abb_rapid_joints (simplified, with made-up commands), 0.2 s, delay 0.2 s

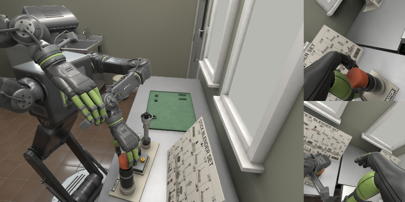R joints 2 137 29 116 120 -62 44, 392 -245 443, 0 0 -100, 100 0 0, 96, tips 15 -12 123, 21 106 124, 4 106 125, -13 107 122, -28 104 102. L joints 96 -4 -96 90 59 -77 82, 456 -160 192, 1 1 -100, -95 30 0, 44, tips 15 -16 124, 24 -74 125, 6 -75 125, -10 -43 56, -22 -42 51. Torso joints 446. Base. Camera 709 -552 721, -32 80 -51, 92 39 3
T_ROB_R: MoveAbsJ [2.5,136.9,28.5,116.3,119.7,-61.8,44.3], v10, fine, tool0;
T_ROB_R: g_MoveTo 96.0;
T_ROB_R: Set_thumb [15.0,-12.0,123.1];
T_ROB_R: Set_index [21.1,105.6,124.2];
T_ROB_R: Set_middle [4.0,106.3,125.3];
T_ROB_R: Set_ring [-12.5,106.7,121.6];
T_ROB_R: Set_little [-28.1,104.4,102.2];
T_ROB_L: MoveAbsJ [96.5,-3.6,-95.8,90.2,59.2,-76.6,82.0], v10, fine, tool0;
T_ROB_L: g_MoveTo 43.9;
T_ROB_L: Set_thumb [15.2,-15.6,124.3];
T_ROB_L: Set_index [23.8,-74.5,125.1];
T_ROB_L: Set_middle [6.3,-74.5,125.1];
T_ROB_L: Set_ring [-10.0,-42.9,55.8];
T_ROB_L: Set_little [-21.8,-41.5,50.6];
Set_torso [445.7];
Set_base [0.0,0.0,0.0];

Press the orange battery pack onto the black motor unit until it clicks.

T_ROB_R: MoveAbsJ [2.3,137.0,28.6,116.1,119.8,-61.9,44.1], v10, fine, tool0;
T_ROB_L: MoveAbsJ [94.8,-3.4,-94.8,90.5,57.5,-77.6,81.6], v40, fine, tool0;
T_ROB_L: g_MoveTo 28.9;
T_ROB_L: Set_thumb [15.2,-36.6,120.3];
T_ROB_L: Set_index [21.8,-63.5,123.1];
T_ROB_L: Set_middle [6.0,-63.7,122.2];
T_ROB_L: Set_ring [-10.2,-43.1,55.7];
T_ROB_L: Set_little [-21.4,-41.5,50.5];
Set_torso [444.5];
